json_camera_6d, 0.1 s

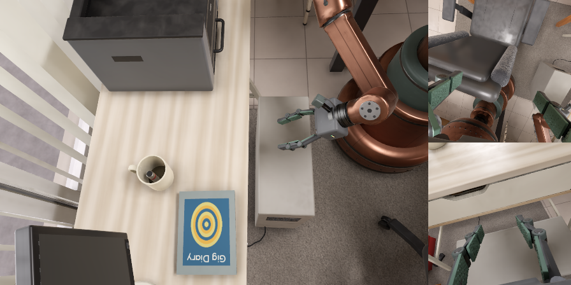R 213 -28 948, -64 22 74, 5 -94 32, 70. L 644 47 374, 27 28 92, -96 6 27, 138. Camera 983, -10 -34 -94
{"right": {"position": [0.213, -0.028, 0.948], "rotation": [-0.770, -0.243, -0.591, 0.049, -0.945, 0.325], "gripper": 0.070}, "left": {"position": [0.644, 0.047, 0.374], "rotation": [-0.021, 0.958, -0.285, -0.962, 0.059, 0.267], "gripper": 0.138}}

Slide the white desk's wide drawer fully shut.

{"done": true}
